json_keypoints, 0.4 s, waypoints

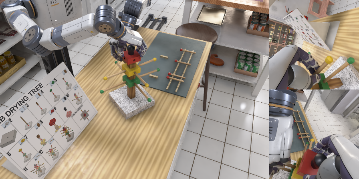R 665 -41 297, -12 6 -99, 40 92 0, 54, tips 15 13 124, 20 81 125, 4 82 125, -12 83 121, -28 77 109. L 589 -20 220, 39 -10 -91, 25 97 0, 3, tips 15 -38 124, 24 -55 126, 6 -57 125, -10 -42 56, -22 -41 51. Base. Camera 1229 -622 882, -48 52 -70, 73 68 1
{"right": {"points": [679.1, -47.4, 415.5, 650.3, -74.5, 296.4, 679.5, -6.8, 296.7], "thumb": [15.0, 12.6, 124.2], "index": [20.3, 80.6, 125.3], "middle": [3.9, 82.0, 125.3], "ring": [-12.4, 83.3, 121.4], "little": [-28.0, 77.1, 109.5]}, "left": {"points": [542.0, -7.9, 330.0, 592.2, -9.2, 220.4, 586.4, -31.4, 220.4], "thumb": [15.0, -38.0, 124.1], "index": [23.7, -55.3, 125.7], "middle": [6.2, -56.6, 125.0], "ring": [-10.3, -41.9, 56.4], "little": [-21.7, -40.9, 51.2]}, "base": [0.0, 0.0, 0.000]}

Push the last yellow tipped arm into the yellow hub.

{"right": {"points": [681.0, -47.4, 408.6, 654.3, -68.0, 289.7, 678.0, -13.6, 289.7], "thumb": [18.1, 47.1, 116.0], "index": [19.9, 61.1, 122.4], "middle": [4.2, 70.6, 123.3], "ring": [-12.7, 78.8, 120.7], "little": [-27.9, 77.0, 109.5]}, "left": {"points": [553.6, -10.6, 330.5, 603.6, -13.3, 221.0, 598.5, -32.7, 221.0], "thumb": [18.5, -61.9, 113.5], "index": [21.0, -42.6, 120.1], "middle": [5.4, -45.1, 119.4], "ring": [-10.5, -42.1, 56.2], "little": [-21.2, -40.9, 51.1]}}
